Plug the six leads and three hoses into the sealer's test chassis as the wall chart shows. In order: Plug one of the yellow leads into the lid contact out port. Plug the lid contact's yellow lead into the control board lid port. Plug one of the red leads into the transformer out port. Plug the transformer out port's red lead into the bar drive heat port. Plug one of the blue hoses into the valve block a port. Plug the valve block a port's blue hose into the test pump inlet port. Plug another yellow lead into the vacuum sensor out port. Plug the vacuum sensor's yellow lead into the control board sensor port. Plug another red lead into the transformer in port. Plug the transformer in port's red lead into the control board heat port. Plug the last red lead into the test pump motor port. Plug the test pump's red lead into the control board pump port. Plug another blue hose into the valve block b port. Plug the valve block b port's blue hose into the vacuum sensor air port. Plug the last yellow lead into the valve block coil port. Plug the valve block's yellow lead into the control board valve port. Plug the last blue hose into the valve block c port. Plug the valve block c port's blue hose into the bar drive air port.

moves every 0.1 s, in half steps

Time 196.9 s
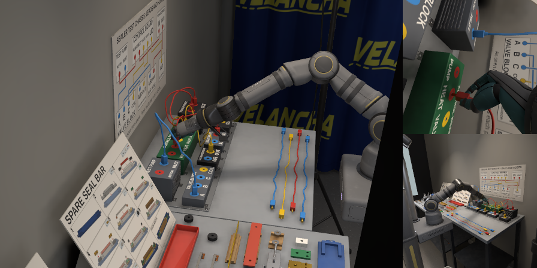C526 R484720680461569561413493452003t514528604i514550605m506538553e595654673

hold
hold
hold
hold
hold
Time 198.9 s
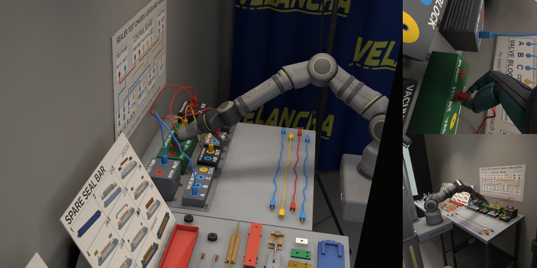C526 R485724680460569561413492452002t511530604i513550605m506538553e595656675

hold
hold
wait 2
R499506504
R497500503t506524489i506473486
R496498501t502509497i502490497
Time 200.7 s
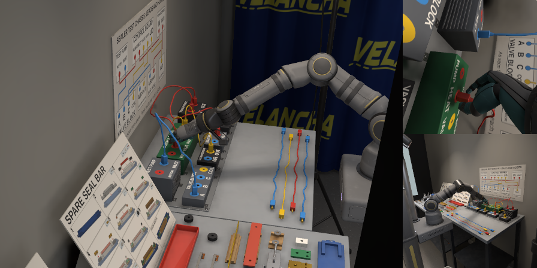C526 R484723680461569561413493452013t512521604i513557606m505538559e594656674

R527458466m500500502
R547446456
R566440451m500500501
R592442453
R612446457
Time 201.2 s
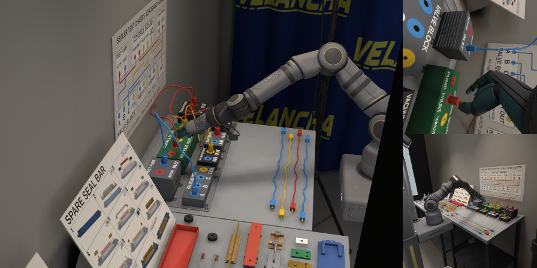C526 R493714672461569561413493452013t512522604i513556606m505537561e602645672

R629452463m500499501
R639456468
R636462473
R625468477
R599478483
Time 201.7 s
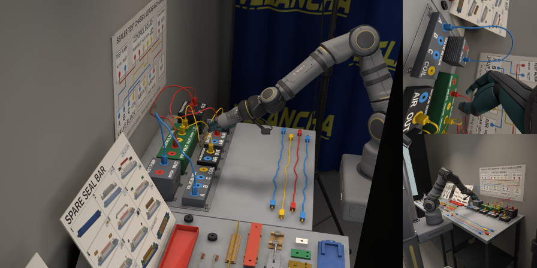C526 R517705666460569561413492452012t512522604i513556606m505536562e621629665

R572488489
R542496495
hold
hold
hold
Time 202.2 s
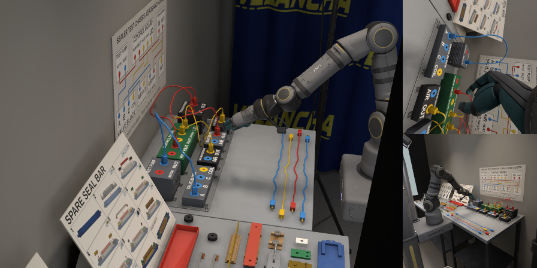C526 R526704664461569561413493452012t512522604i513556606m505536562e629624658

hold
B499500500
B491501500
R500498500 B477502500
B461503500
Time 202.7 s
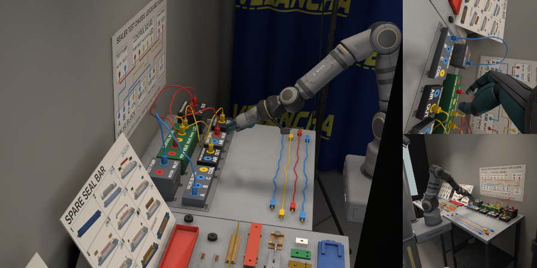C526 R531704663461569561413493452012t512522604i513556606m505536562e633624657

B449504499
B443504499
B443504500
B449504500
B461503500
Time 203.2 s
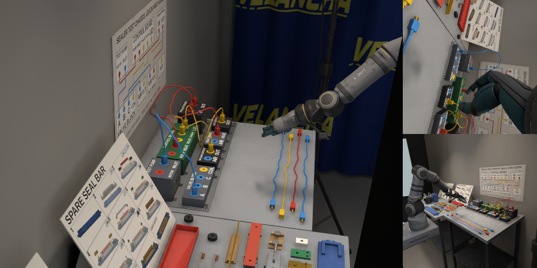C526 R558703655461569561413493452012t512522604i513556606m505536562e658624649

B477502500
hold
hold
hold
hold
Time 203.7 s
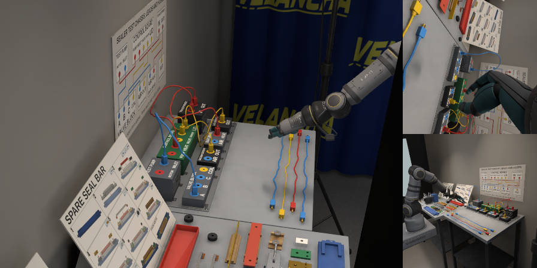C526 R561704654461569561413493452012t512522604i513556606m505536562e664624648

hold
hold
hold
R500500500496502499500
R501502497491502499500
R504506492482506497500
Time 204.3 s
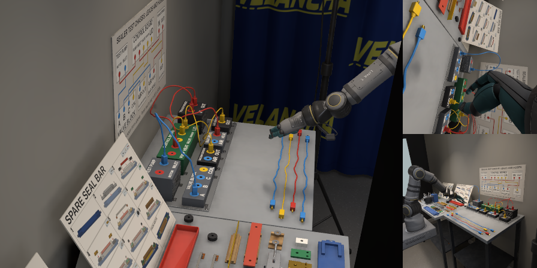C526 R562704654462571560412492453012t512522604i513556606m505536562e664624648

R505510488473508494500
R508512485464510493500
R509514482457512491500
R510516480453514492500
R510518480451516491500
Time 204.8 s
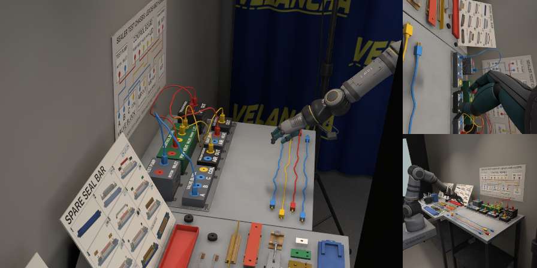C526 R563707650469585543408486462012t512522604i513556606m505536562e665624648

R510518480451516491500
R510518480451516491500
R510518480451516491500
R510520480448514489500
R512520479448514489500
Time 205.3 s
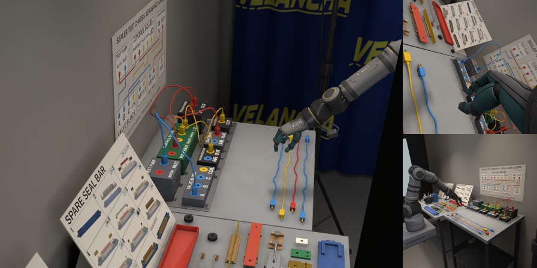C526 R566711645478596516404482477012t512522604i513556606m505536562e664624649

R513520481449514491500
R513522481451516491500
R513522481451516491500
R510522480450516489500e493514536
R510522480449516491500e495518542
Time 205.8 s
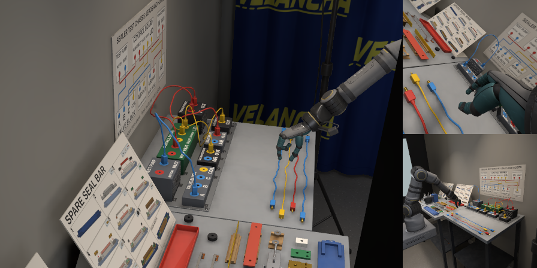C526 R568715640484598486402483493012t512522604i513556606m505536562e663626654

R511522482448516489500e495522550
R513524481449516491500e496526554
R513522481451514491500e498530559
R512524479451514491500
R512526479451514491500
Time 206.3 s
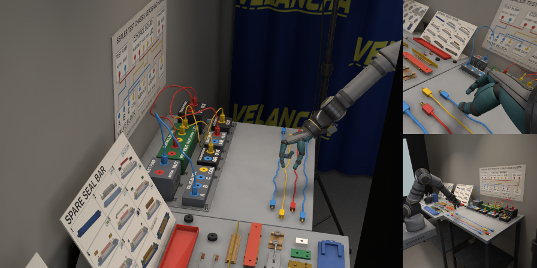C526 R571719635487589456401489507012t512522604i513556606m505536562e662631664

R513532477451514491500
R515542476455514491500e497564581
R517554474461512491500e486562566
R517566474468510493500e468548538
R515570474475508495500
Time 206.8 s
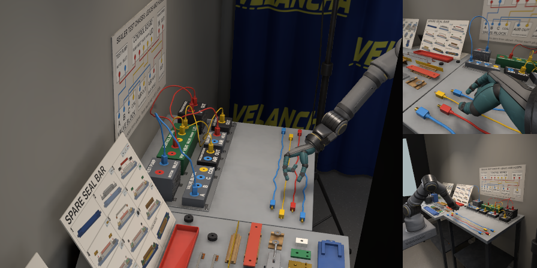C526 R574728630487575435401498517012t512522604i513556606m505536562e661641677

R510560480484506497500
R506544487491504499500
R504526492496502499500
hold
R501506497497500499500
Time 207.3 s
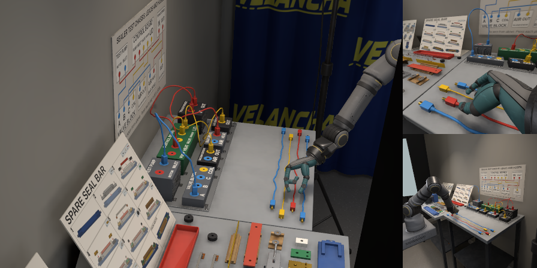C526 R575735627486571431402500519012t512522604i513556606m505536562e655645677

hold
hold
hold
hold
R498504492
R497510484
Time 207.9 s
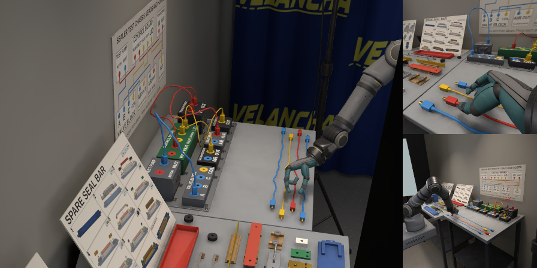C526 R575735627487571430402500519012t512522604i513556606m505536562e654645678

R495520470
R493528460501502502500
R494532462
R494530468
R496524480502500499500
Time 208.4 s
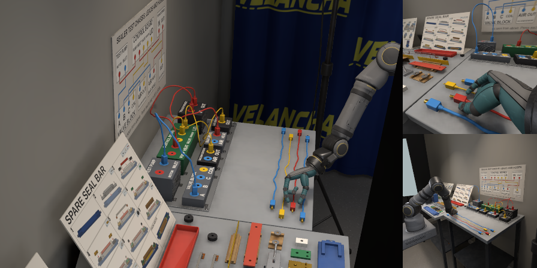C526 R574740620486570431402500520012t512522604i513556606m505536562e646646673

R496516489t500503500i500496500
R498510492t500505500i500494500
R499506496i500493499
Rt500504500i500493499
Rt500504500
Rt501507498i502492498
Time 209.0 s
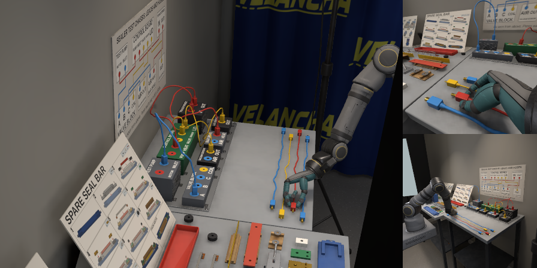C526 R573742619486571431402500520005t513526605i513550606m505536562e644647672

Rt502516495i503484494m500500498
Rt502522491i504478490m500500497
hold
Rt502522491i503477489m500500497
R500494500i504477489m500500497
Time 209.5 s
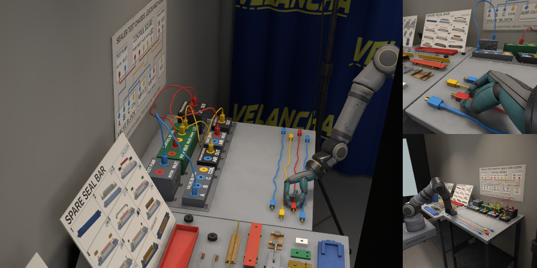C526 R574742619486571431402500520002t512528604i514549606m505536559e644647672

R500488500
R498474501
R496460501t504522491m500500497
R490442503
R486428502
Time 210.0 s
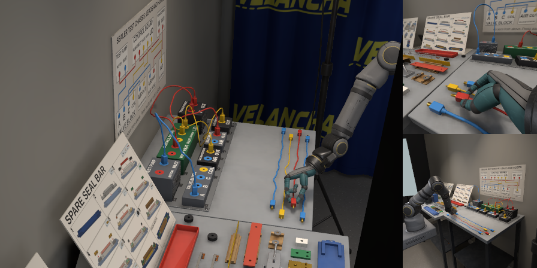C526 R573737619486571431402500520002t512528604i513549605m505537555e647644671

R480420504
R477422505m500501498
R478436505
R483452506
R489470504
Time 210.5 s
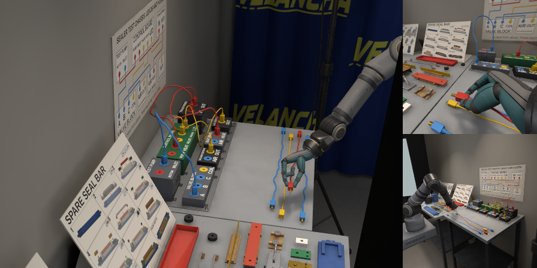C526 R569724620486571431402500520003t512528604i513549605m505538553e655640673

hold
hold
hold
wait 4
R499502498
hold
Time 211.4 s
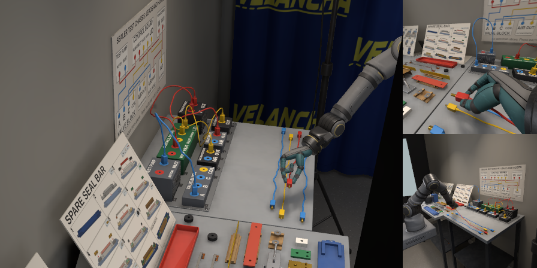C526 R569722620486571431402500520003t513528604i513549605m505538553e656640674

hold
hold
hold
hold
B507500500
B520499500
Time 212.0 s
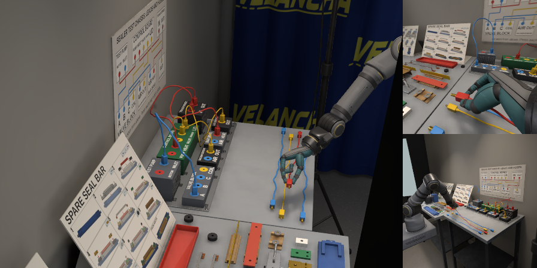C526 R568722620486571431402499520003t513528604i513549605m505538553e655640673

B537497500
B549496500
B557496500
B557496500
B552496500
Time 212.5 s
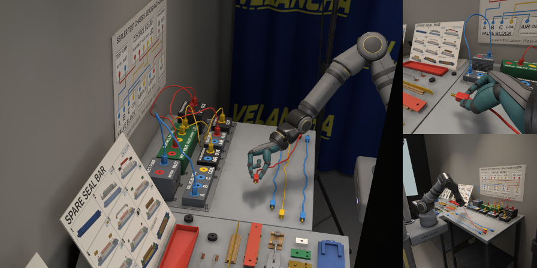C526 R542723627486571431402500520003t513528604i513549605m505538553e632640680

R501498502 B539497500
B523498500
hold
hold
hold
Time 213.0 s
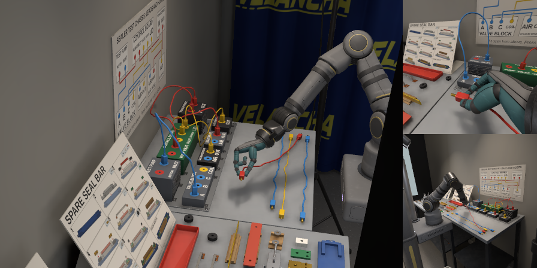C526 R535722629486571431402500520003t513528604i513549605m505538553e622640683

hold
hold
hold
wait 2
R496494501503498501500
R490488501506494504500
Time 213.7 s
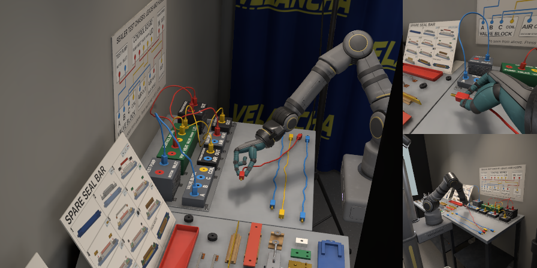C526 R535722629486571431402499519003t513528604i513549605m505538553e622640683

R479476499513488508500
R470464497519484513500
R457452497526478517500
R451442497530474522500
R445436499535470524500
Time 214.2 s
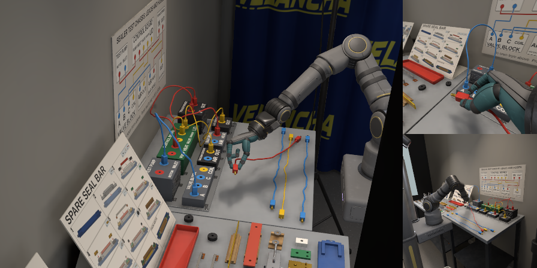C526 R528715628487579440401489506003t513528604i513549605m505538553e622645688

R442432502536470526500
R444434501536470526500
R445434499535470524500
R445436499535470524500
R444434497535470524500
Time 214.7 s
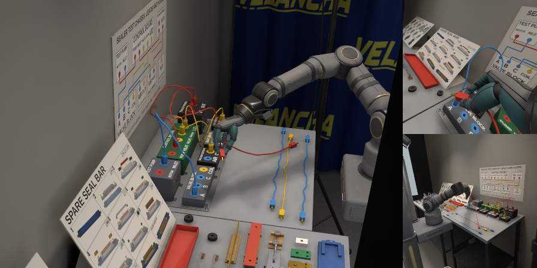C526 R517703629484589458405474482003t513528604i513549605m505538553e618656694

R444434497535470524500
R444434497535470524500
R446436496535470524500
R446438496535470524500
R446438496536468526500
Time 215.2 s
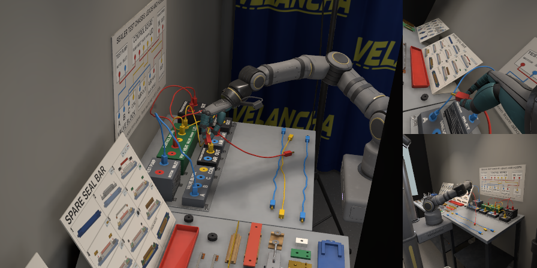C526 R507691629476594475416467457003t513528604i513549605m505538553e609661691

R446438496536468526500
R444440497536470526500
R444446497535470524500e446512457
R442462498535470524500e447516454
R444482497535470524500e450520455
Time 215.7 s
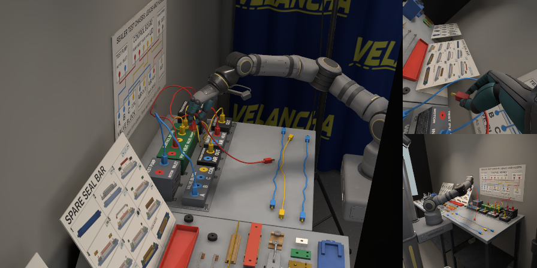C526 R496681629464593491433468433003t513528604i513549605m505538553e599663684

R445510499535470524500e455524460
R449532498535470524500e462530466
R451550499535470524500e465536471
R453562498536470526500e467542475
R456566500535472524500
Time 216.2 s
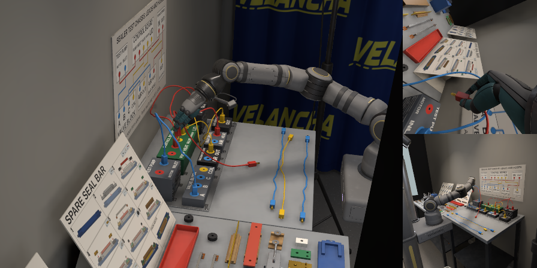C526 R486688629451587503452476415003t513528604i513549605m505538553e592669677

R458568499535472524500
R460570500535472524500
R462570500535472522500
R464572499532474521500
R469572502529476518500
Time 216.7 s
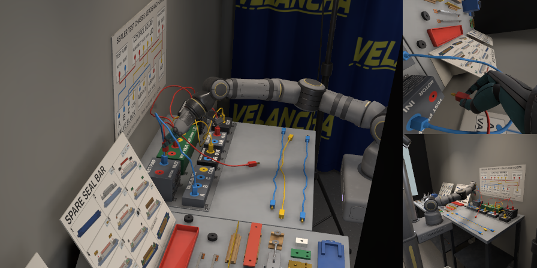C526 R478701629437577512471491405003t513528604i513549605m505538553e587676672

R477570501522482516500
R484562501517486513500
R490548501511490509500
R494534502508494506500
R496520501505496503500
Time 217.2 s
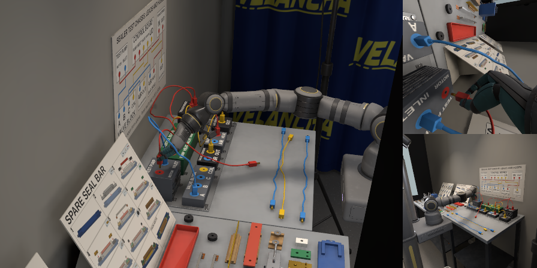C526 R474711629431571513480499402003t513528604i513549605m505538553e585682670

hold
hold
R501502502
hold
hold
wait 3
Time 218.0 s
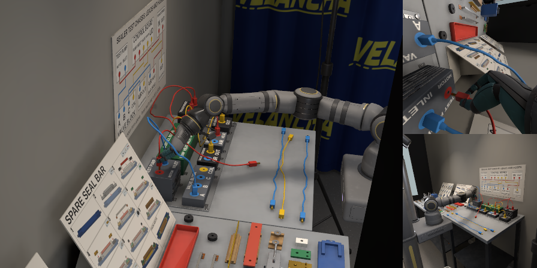C526 R474713629431571514480500402003t513528604i513549605m505538553e585683670

R501496502
hold
hold
R503500501
R503504501502500499500
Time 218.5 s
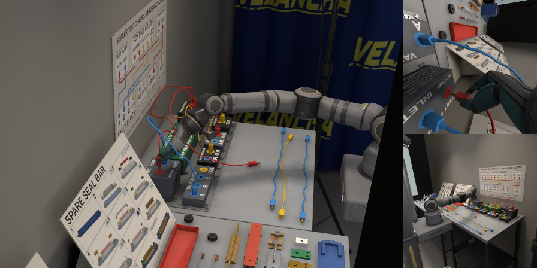C526 R474712629431571514480500402003t513528604i513549605m505538553e585683670

R504508501
R502508499
R502510499t501522491
R500510500
R501510502
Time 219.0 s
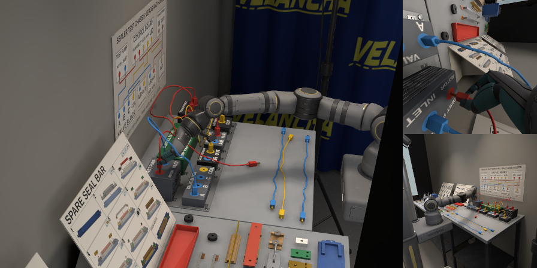C526 R475714629431571514480501402003t513528604i513549605m505538553e585683670

R501508502
hold
hold
hold
hold
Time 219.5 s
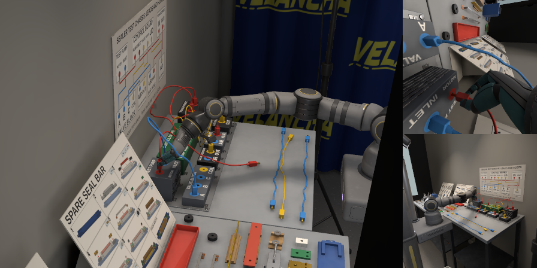C526 R475715629431571514480500402003t512528604i513549605m505538553e585683671

hold
R501508502t503526489i505474487
R499516504t504532484i507468481
R500522506t504533483i507467480e499520503
R499526509
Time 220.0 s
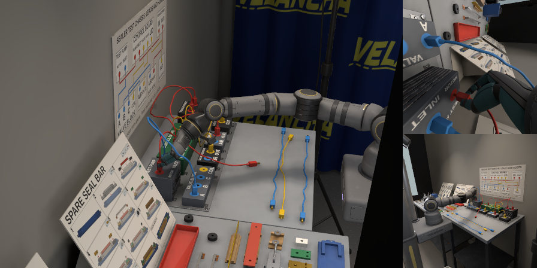C526 R475717629431571514480500402002t512528604i513549605m505538553e585684671

R499526509
R498524507t505532483
R497522509501500497500
hold
R499518511
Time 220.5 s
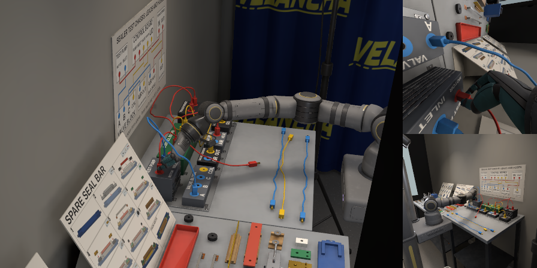C526 R475719629431571513481500402002t512529604i513550606m505538553e585687671

R501512508
hold
hold
R498510507
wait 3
R497504505
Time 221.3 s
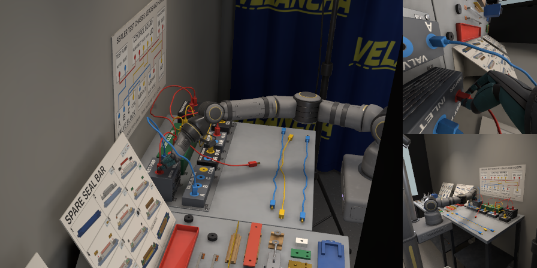C526 R475719629431571513481500402002t512529604i513550606m505538553e585687671

R499498503t505524489i506473486
R499496503t502509497i502490497
R499494503t499500500i500501500
Rt499499500i500501500
Rt499498500i499501500
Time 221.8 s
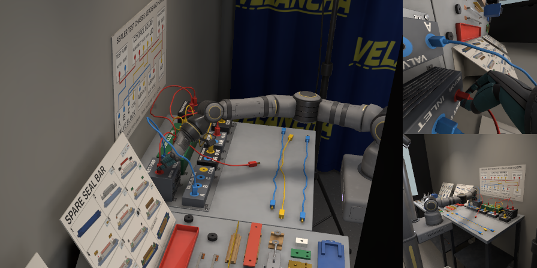C526 R475718630431571514481501402005t512527604i513553606m505538553e585686671

R500496500t499498500i499501500
Rt500494500i500505499m500500501
Ri500505499m500500502
Rt501497500i500504499m500499506
Rt501499500i500501500m500499504
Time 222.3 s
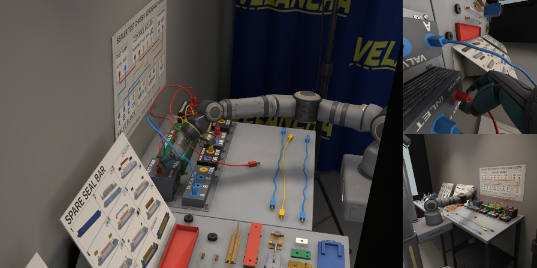C526 R475718629431571514480501402012t512522604i513558605m506537556e585686670

R504494501m500500505
R512488498i500499500m500501503
R526472496m500501503
R538458494m500500502
R551446494500506500500
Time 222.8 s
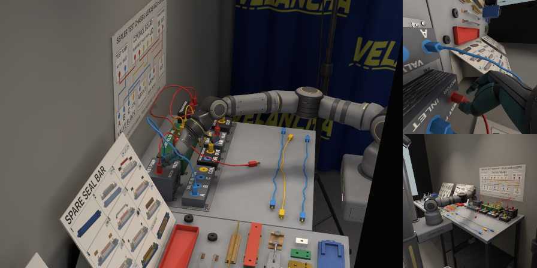C526 R478714629431571514480501402012t512522604i513557605m506537561e587683673

R556442497500512500500m500500501
R556446503500522500500m500500501e539436544
R551456509500532500500
R545472517499540498500m500500501
R541486522499546498500
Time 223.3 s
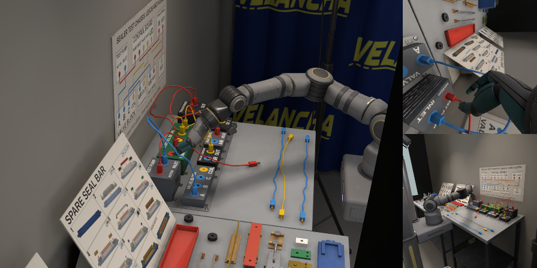C526 R488705630434571526464501407012t512522604i513557605m506537562e594671681

R538500528498550501500
R539508529498554501500e527440498
R539512529498554501500
R538514532498554501500
R536514533500552500500
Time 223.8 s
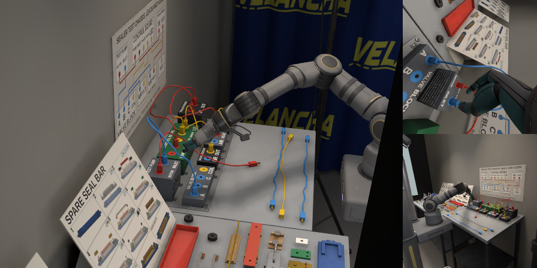C526 R496707636447571546435501424012t512522604i513557605m506537562e599660681

R536514533500552500500
R535514531500554500500
R538514532500554500500e496488487
R536514533500554500500e491494486
R536514533500554500500
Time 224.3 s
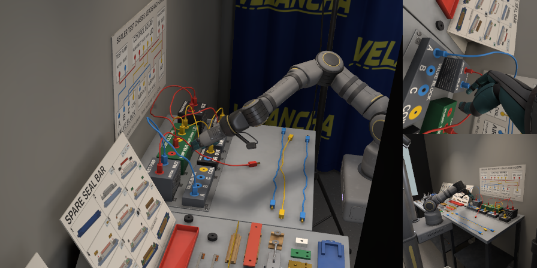C526 R503710643466571561413500451012t512522604i513557605m506537562e599656679

R536514533500554500500
R536514533500554500500
R536514534500554500500
R536514534500552500500
R536514534502554499500e484508482
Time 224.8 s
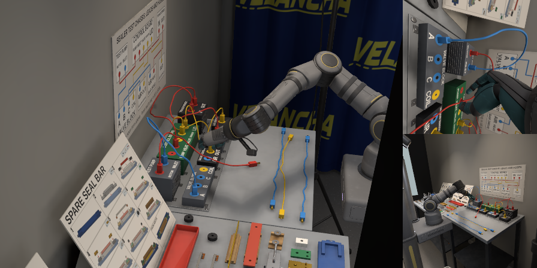C526 R510713649488571569401500483012t512522604i513557605m506537562e597656675

R536516534502554499500
R536516534502554499500
R534514535500552500500
R535514537500552500500
R535514537500554500500
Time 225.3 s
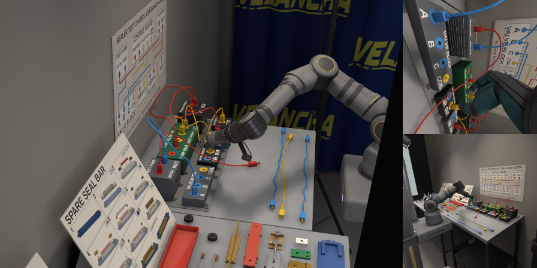C526 R518716656513571569402500518012t512522604i513557605m506537562e594657672

R537516536500554500500e484518488
R537516536500554500500
R537516536500552500500
R535514537502552499500e488504483
R535514537502552499500e491490473
